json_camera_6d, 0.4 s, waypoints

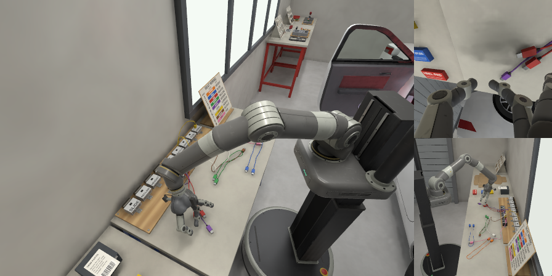R -61 376 877, 29 91 31, 48 -42 77, 24, tips 0 -25 176, 30 125 157, 0 23 178, -30 125 157. Base. Camera 951, -1 -76 -65
{"arm": {"position": [-0.061, 0.376, 0.877], "rotation": [-0.828, 0.071, 0.556, 0.482, -0.417, 0.771], "gripper": 0.024, "thumb": [0.000, -0.025, 0.176], "index": [0.030, 0.125, 0.157], "middle": [0.000, 0.023, 0.178], "ring": [-0.030, 0.125, 0.157]}, "base": [0.000, 0.000, 0.000]}

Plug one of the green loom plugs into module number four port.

{"arm": {"position": [-0.079, 0.384, 0.889], "rotation": [-0.757, -0.014, 0.654, 0.613, -0.361, 0.703], "gripper": 0.024, "thumb": [0.000, -0.024, 0.176], "index": [0.030, 0.125, 0.157], "middle": [0.000, 0.023, 0.178], "ring": [-0.030, 0.125, 0.157]}, "base": [0.000, 0.000, 0.000]}
